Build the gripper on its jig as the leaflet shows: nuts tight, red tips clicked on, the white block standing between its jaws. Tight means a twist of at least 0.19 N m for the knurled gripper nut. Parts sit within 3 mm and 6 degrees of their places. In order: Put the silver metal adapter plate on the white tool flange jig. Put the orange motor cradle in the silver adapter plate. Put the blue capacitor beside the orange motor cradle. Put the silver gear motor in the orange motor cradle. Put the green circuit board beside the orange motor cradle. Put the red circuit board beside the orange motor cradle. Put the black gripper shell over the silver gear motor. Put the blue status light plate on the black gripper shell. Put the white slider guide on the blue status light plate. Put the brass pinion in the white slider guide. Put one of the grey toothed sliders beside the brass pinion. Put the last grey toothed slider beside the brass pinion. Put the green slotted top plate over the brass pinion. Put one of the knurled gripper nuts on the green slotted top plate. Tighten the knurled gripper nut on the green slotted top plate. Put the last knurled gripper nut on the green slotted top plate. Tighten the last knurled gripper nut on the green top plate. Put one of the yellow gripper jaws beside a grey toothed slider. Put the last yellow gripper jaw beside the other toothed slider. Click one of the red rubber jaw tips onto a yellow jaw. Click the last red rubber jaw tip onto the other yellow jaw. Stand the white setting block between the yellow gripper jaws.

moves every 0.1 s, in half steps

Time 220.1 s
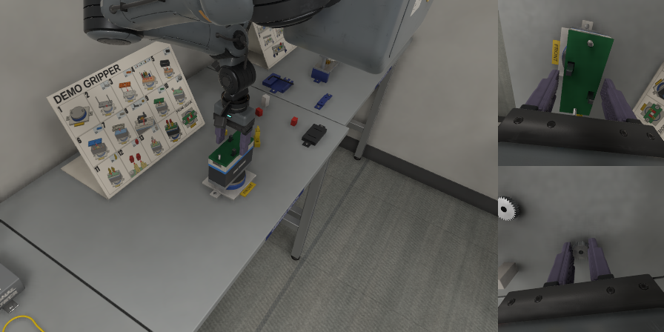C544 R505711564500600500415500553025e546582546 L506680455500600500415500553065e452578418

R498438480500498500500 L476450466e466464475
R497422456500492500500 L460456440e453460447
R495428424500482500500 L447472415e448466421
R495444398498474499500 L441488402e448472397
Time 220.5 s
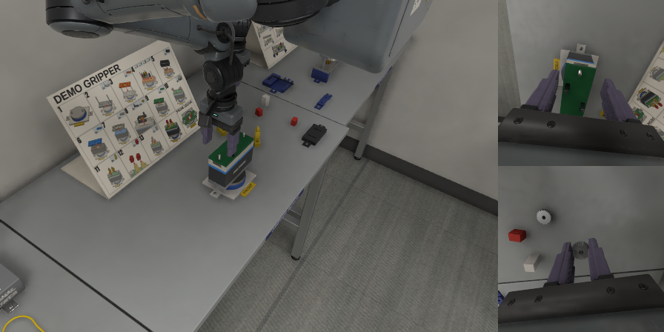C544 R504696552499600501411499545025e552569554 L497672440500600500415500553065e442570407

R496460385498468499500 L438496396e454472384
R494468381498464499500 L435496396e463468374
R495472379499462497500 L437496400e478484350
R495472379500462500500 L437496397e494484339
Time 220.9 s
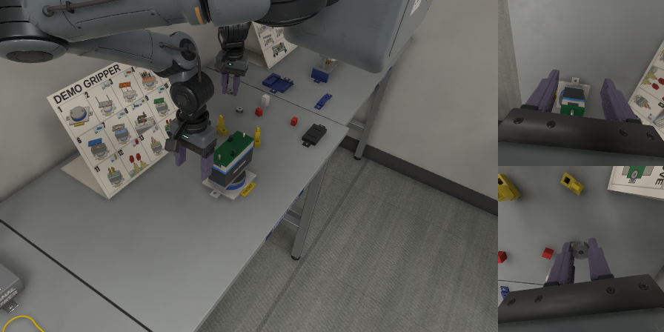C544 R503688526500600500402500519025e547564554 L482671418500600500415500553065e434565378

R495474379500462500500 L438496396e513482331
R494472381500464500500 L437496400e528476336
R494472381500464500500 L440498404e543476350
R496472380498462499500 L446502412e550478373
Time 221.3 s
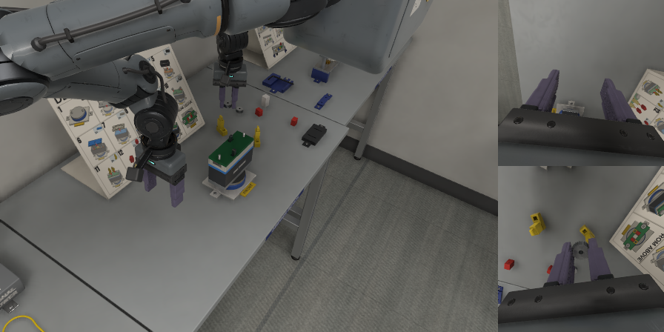C544 R502682499499600500401499490025e536564547 L469671396500600500415500553065e440560343

R496472380499462497500 L462514439e538488420
R494472381501464498500 L476522466
R493472383500464500500 L491516485
R495472382500464500500
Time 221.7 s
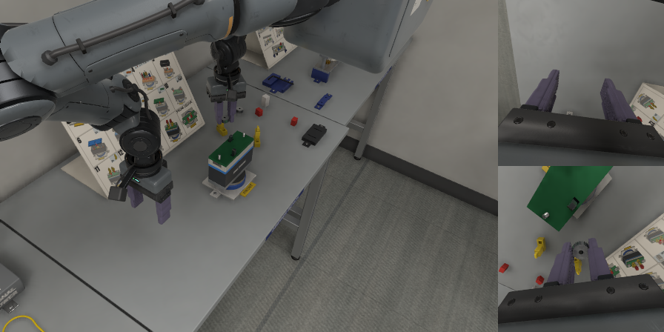C544 R500676473500600500407500462025e520564534 L464674389500600500415500553065e445559332

R496472380500464500500
R494474381500468500500
R494486395500478500500
R495498412500486500500
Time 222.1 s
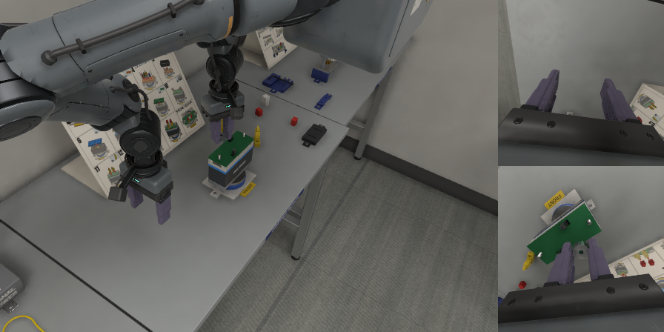C544 R499672449500600500417500444025e508565514 L464674389500600500415500553065e445559332

R497518444
R501532472
R501522491
R499506497
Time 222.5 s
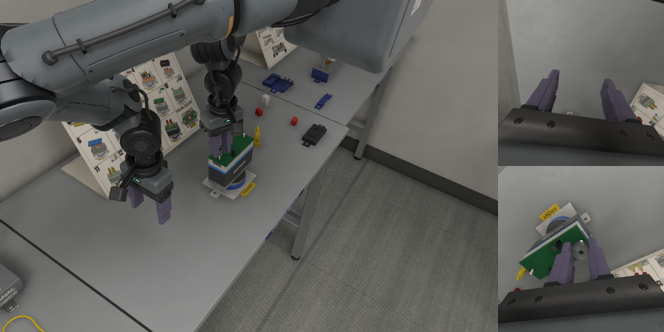C544 R499676443500600500418500443025e506569506 L465674389500600500415500553065e445559332

hold
hold
hold
R502502501
R501504503498498499500
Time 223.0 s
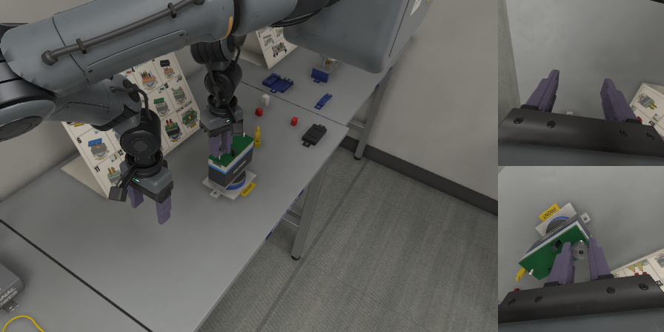C544 R499677443500600500418500443025e506570506 L464674389500600500415500553065e445559332

R501506503
R499508502
R501508498
R501508498
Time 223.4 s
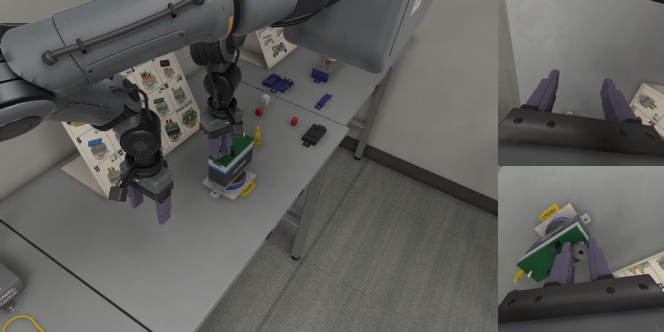C544 R499678443500600499419500442025e507570506 L464674389500600500415500553065e445559332

R500508500
R500510500
R500510500
R500508500
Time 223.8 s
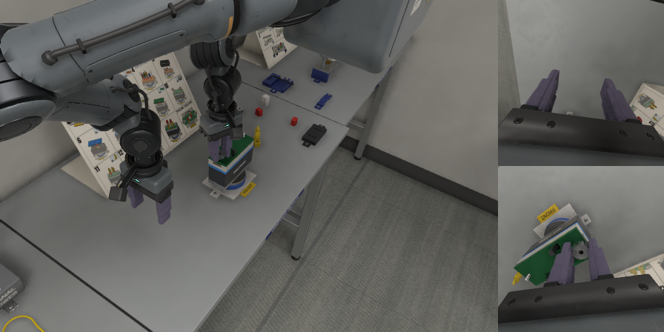C544 R499680443500600499419500442025e507572506 L464674389500600500415500553065e445559332

hold
hold
R500502500500550500500
R500502500500600500500
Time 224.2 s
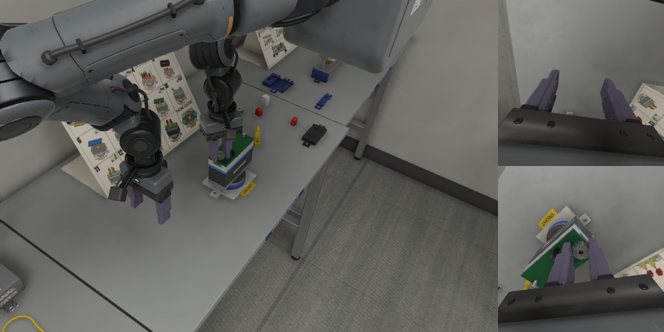C544 R499680443500600499406500465024e508573506 L464674389500600500415500553065e445559332

R500502500500616500500
R500502500500618500500
R500502500500618500500
R500502500500618500500
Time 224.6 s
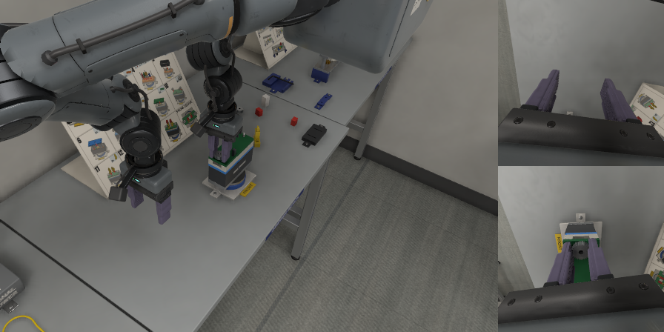C544 R499680443500600500414500551024e514582509 L464674389500600500415500553065e445559332

R500502500500618500500
R500502500500618500500e513520501
R500502500500618500500e498498499
R500502500500618500500e501502498
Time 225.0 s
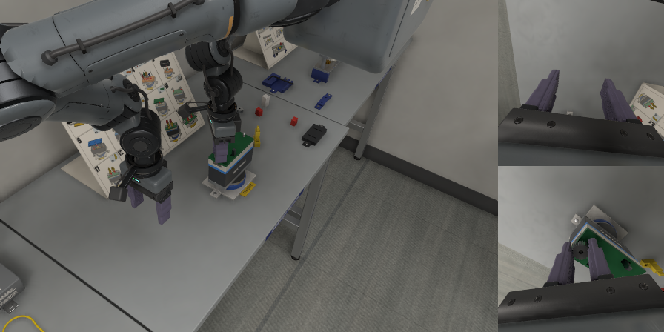C544 R499681443499600500486500599024e517587510 L464674389500600500415500553065e445559332

R502502501500618500500e503504499
R502502501500616500500e498498499
R502502501500616500500e498500499
R502502501500618500500e500500500
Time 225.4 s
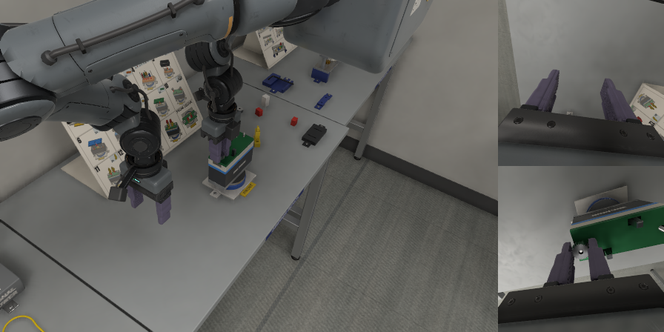C544 R499681443499600500568500573024e517587510 L464674389500600500415500553065e445559332

R502502501498618499500e497496501
R502502501500618500500e498498499
R502502501500616500500e500502500
R502502501500616500500e498498499
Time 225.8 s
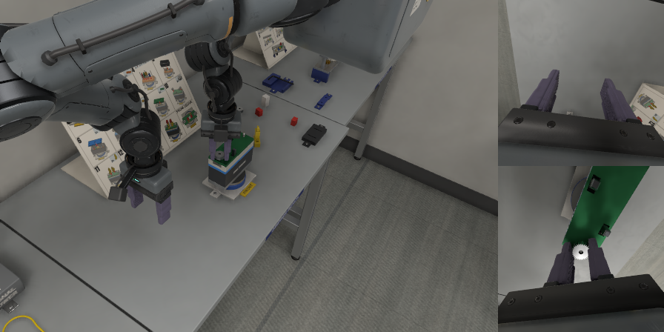C544 R499681443500600500600500492024e516587510 L464674389500600500415500553065e445559332

R502502501500618500500e503504499
R502502501500618500500e503504499
R502502501500618500500e498498499
R502502501500616500500e500498500
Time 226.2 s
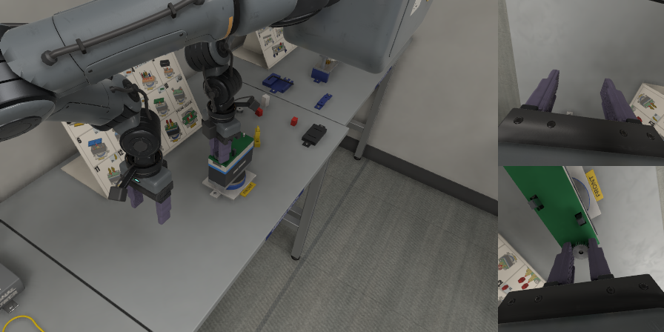C544 R499681443500600500556500417024e516587509 L464674389500600500415500553065e445559332

R502502501500616500500e500502500
R500502500500612500500
R500502500500588500500
R500502500500560500500e513516501
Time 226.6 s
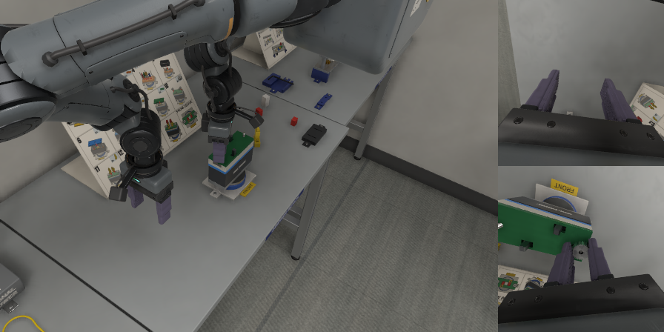C544 R499681443500600500486500401024e518590510 L465674389500600500415500553065e445559331

R500502500500548500500
R501502498500546500500e527534498
R499504497500544500500e559570492
R500504500500528500500e556562490
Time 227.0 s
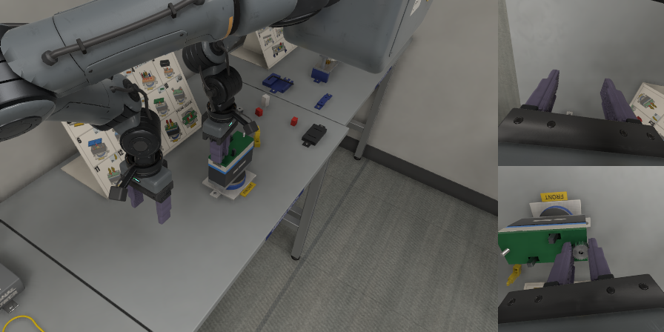C544 R499681443500600500454500411024e525598509 L465674389500600500415500553065e445559332

hold
hold
hold
R500502500500496500510
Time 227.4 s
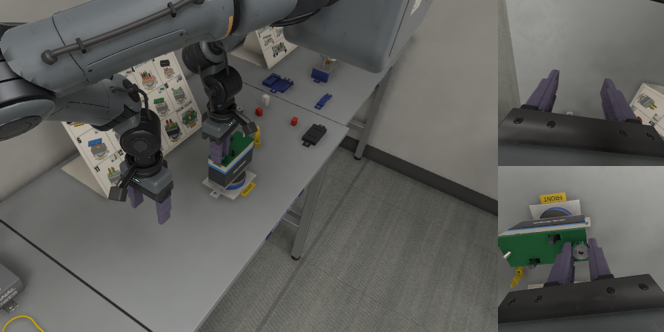C544 R499681443500600500453500412024e528601508 L464674389500600500415500553065e445559332

R502500501500492500507
R502500501500480500500e485484505
R500500500500464500500e467464508
R500500500500430500500e441430508
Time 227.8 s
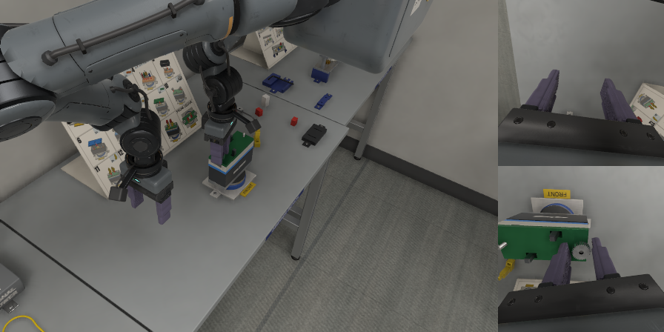C544 R499681443500600500473500404034e525597509 L465674389500600500415500553065e445559332

R500500500500400500500e440424503
R499498502500386500500
R500498500500384500500
R500500500500384500500e470458491
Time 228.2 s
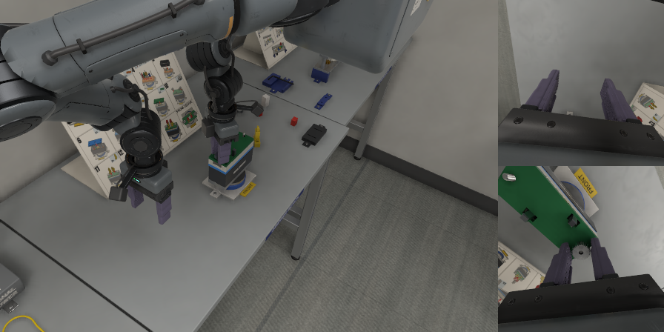C544 R499681443500600500556500417031e515584509 L465674389500600500415500553065e445559332

R500500500500384500500e475464491
R498498499500384500500
R500500500501384498500
R500500500501384498500
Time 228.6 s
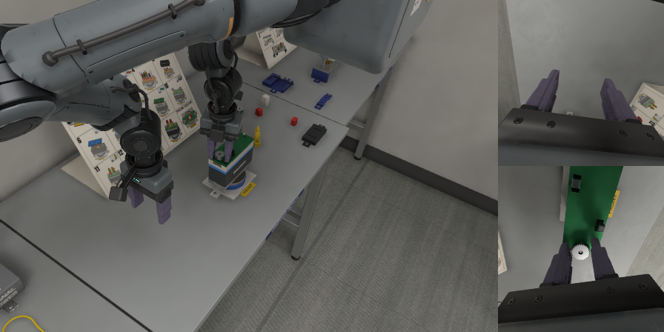C544 R499681443500600501600500491031e509576507 L465674389500600500415500553065e445559332

R500500500500384500500
R500500500500384500500e488476493
R500500500500386500500e499496502
R500500500500386500500e499496502
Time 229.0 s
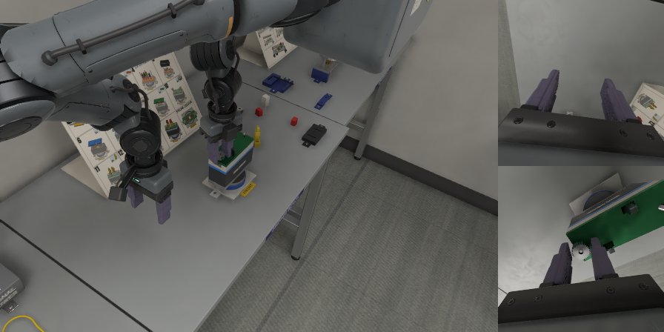C544 R499681443500600500571500571031e507572505 L464674389500600500415500553065e445559332

R500500500500384500500e499496502
R500500500500384500500e498494499
R500500500500384500500e500498500
R500500500500384500500e502504504
